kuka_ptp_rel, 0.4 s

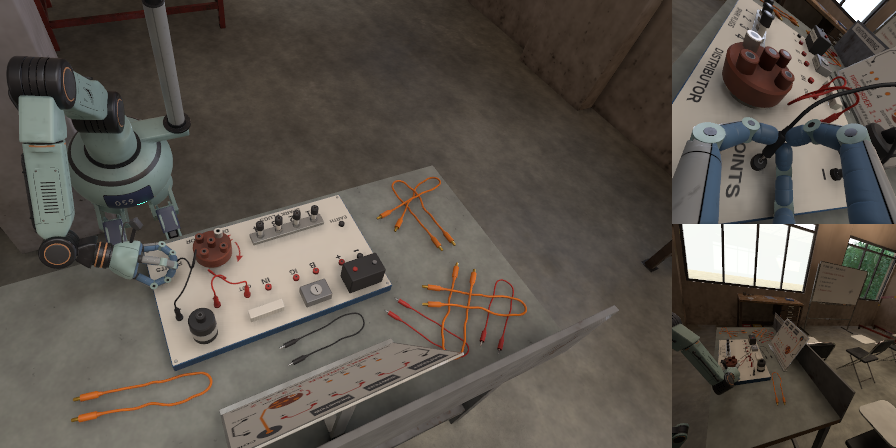R joints 16 25 109 80 73 -59, 493 91 69, 27 88 -39, 96 -27 8, 9, tips 0 -15 132, 9 5 131, -10 6 131. Torso joints 128. Base. Camera 1153 115 1047, -52 32 -79, 40 91 10

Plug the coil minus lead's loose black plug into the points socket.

PTP_REL {A1 0.59, A2 -0.11, A3 0.14, A4 -0.38, A5 0.41, A6 -0.11}
GRIP(0.0)
SET_index({index_x 0.3, index_y 0.9, index_z 0.6})
SET_middle({middle_x -1.1, middle_y 1.5, middle_z 1.1})
